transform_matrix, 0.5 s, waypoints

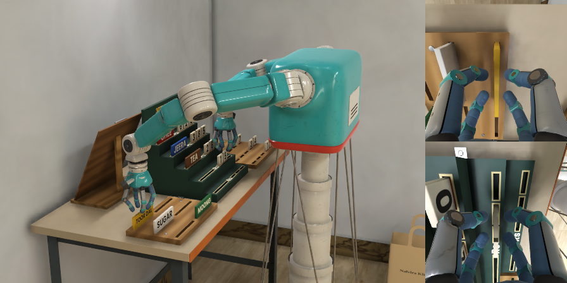R 380 -79 905, 0 0 -100, -72 69 0, 33, tips 0 -23 122, 24 0 123, 0 23 123, -23 0 123. L 454 484 858, -1 0 -100, 70 72 0, 34, tips 0 24 123, 23 0 123, 0 -24 123, -24 0 123. Base. Camera -454 2049 1618, 37 -88 -29, -92 -38 -1
right matrix: -0.694 -0.720 0.000 0.380 -0.720 0.694 0.000 -0.079 0.000 0.000 -1.000 0.905; gripper: 0.033; thumb: 0.000 -0.023 0.122; index: 0.024 0.000 0.123; middle: 0.000 0.023 0.123; ring: -0.023 0.000 0.123
left matrix: -0.715 0.699 -0.006 0.454 0.699 0.715 0.003 0.484 0.007 -0.002 -1.000 0.858; gripper: 0.034; thumb: 0.000 0.024 0.123; index: 0.023 0.000 0.123; middle: 0.000 -0.024 0.123; ring: -0.024 0.000 0.123
base: 0.000 0.000 0.000

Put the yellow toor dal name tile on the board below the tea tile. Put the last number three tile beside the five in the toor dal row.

right matrix: -0.694 -0.720 -0.002 0.385 -0.720 0.694 0.000 -0.275 0.001 0.002 -1.000 0.885; gripper: 0.034; middle: 0.000 0.024 0.123; ring: -0.024 0.000 0.123
left matrix: -0.715 0.699 -0.006 0.454 0.699 0.715 0.003 0.484 0.007 -0.002 -1.000 0.859; index: 0.024 0.000 0.123
